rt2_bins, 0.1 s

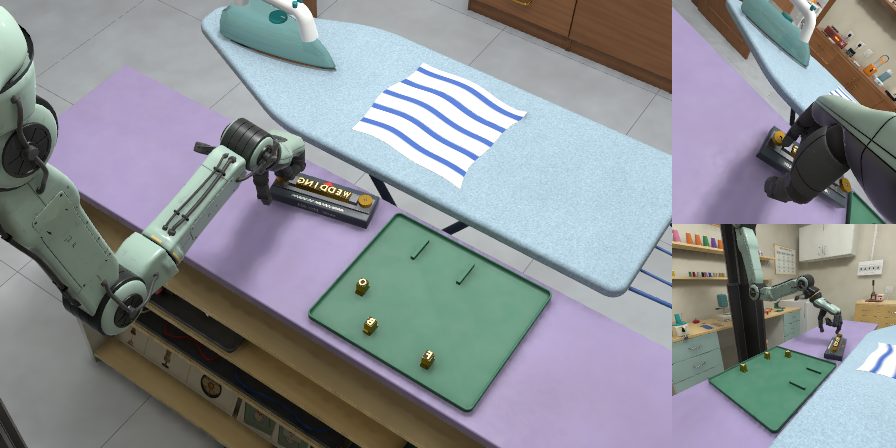R 540 263 71, 0 1 -100, 79 61 1, 34, tips 19 20 149, 19 93 150, 8 52 90, -13 48 80. Camera 43 -875 1408, 31 57 -76, 87 -49 -1

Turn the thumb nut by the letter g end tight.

0 128 129 125 128 128 128 180 128 128 128 128 128 128 128 128 128 128 128 128
